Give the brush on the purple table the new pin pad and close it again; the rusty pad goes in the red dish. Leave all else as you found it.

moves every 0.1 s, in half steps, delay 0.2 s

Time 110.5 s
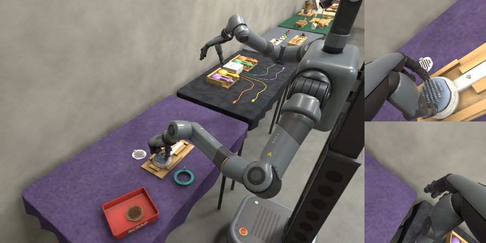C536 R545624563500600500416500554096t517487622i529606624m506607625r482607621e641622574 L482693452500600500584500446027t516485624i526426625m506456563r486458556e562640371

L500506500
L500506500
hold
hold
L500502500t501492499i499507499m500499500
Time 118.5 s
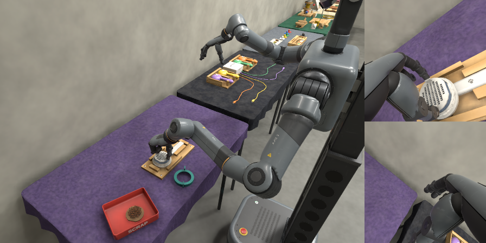C536 R545624563500600500416500554096t517487622i529606624m506607625r482607621e641622574 L482692452500600500590500456036t516490624i526421625m506455563r486458557e563642372

L500512500
L500514500
L500512500
L500508500
hold
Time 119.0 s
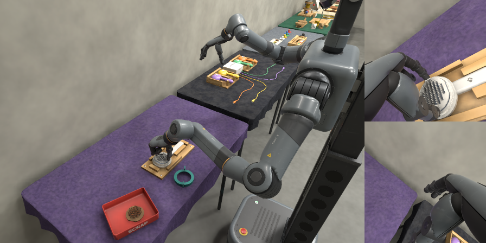C536 R545624563500600500416500554096t517487622i529606624m506607625r482607621e641622574 L482695452500600500590500456036t518491624i526421625m506455563r486457557e563643373

L502502502
L502502504
L500502502
L496502500
L496502496
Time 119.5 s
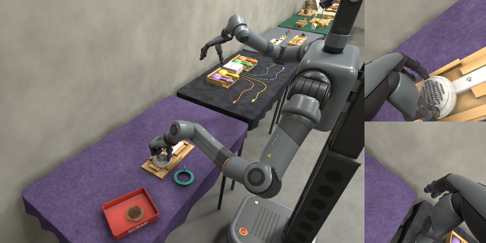C536 R545624563500600500416500554096t517487622i529606624m506607625r482607621e641622574 L482695452500600500590500456036t517491624i526421625m506455563r486457557e563644373

L498502494
L502502496t500489499
L504502498
hold
L500502502
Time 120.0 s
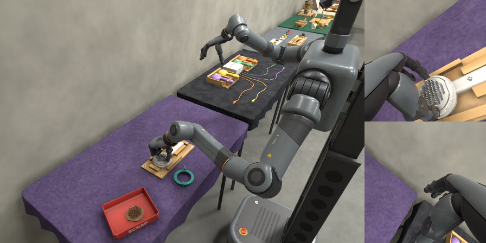C536 R545624563500600500416500554096t517487622i529606624m506607625r482607621e641622574 L482695452500600500590500456036t517491624i526421625m506455563r486457557e563643373

hold
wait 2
L502502502
L502502504
L498502504t503489500
L494502500
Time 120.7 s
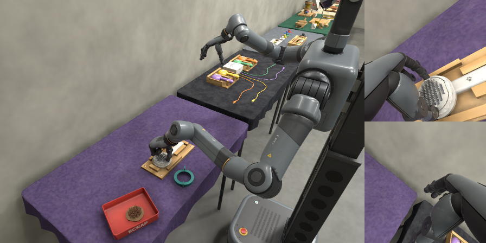C536 R545624563500600500416500554096t517487622i529606623m506607625r482607621e641622574 L482695452500600500590500456036t516490623i526421625m506455563r486457557e563644373

L494502496
L496502492
L502502494
L506502498
L504502500
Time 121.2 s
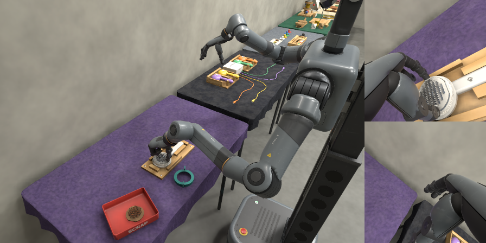C536 R545624563499600500416500554096t517487622i529606624m506607625r482607621e641622574 L482695452500600500590500456036t517491624i526421625m506455563r486457557e563643373

L500502502
L498502502
hold
hold
Lt501495500i500505499
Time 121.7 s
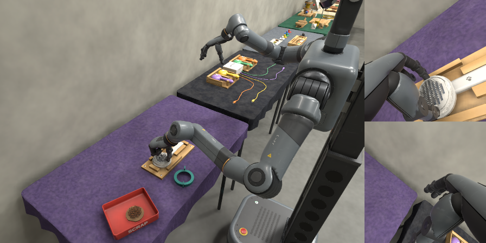C536 R545624563500600500416500554096t517487622i529606623m506607625r482607621e641622574 L482695452500600500590500456036t517491624i526421625m506455563r486457557e563643373

Lt499500500i500501500
Lt500501500i500499500
Lt500502500i500498500
Lt500502500i500498500
Lt500503500i500497500
Lt500503500i500495500m500500501r500501501
Lt500501500m500501505r500501505
L500492500t500499500m500500506r500503507
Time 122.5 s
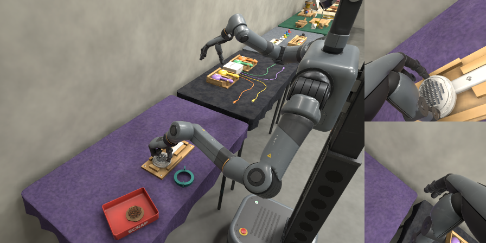C536 R545624563500600500416500554096t517487622i529606624m506607625r482607621e641622574 L482696452500600500590500456042t517494624i527417625m506455563r486457557e563644373

L500484500m500500506r500502507
L500480500m500500506r500501505
L500480500m500501505r500500503e492488492
L500484500
Lm500500502r500500501
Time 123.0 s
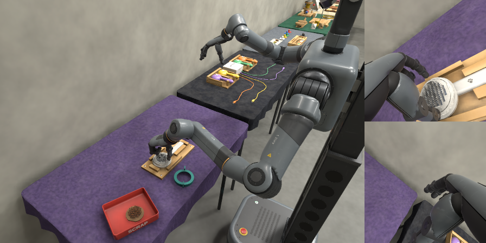C536 R545624563500600500416500554096t517487622i529606624m506607625r482607621e641622574 L482692452500600500590500456043t517494624i527414625m506456573r487460566e562642372

hold
hold
Le506506504
Le517526519
Le531544531
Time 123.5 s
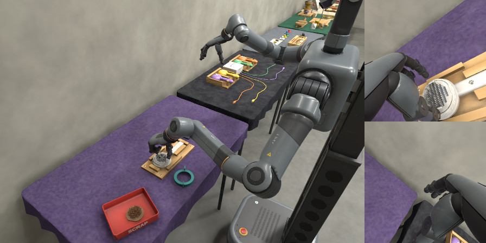C536 R545624563500600500416500554096t517487622i529606623m506607625r482607621e641622574 L482691452500600500590500456043t517494624i527414625m506456575r487460566e562641372

Le535550539
Le535548545
Le535544549
Le532540553
Le527532545
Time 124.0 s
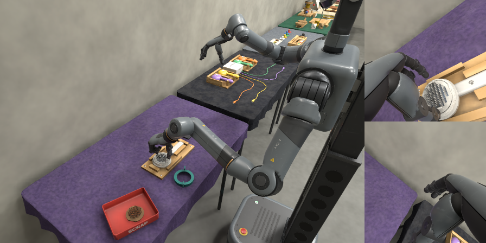C536 R545624563500600500416500554096t517487622i529606624m506607625r482607621e641622574 L482691452500600500590500456043t517494624i527414625m506456575r487460566e571654383

L500500500
hold
hold
hold
hold
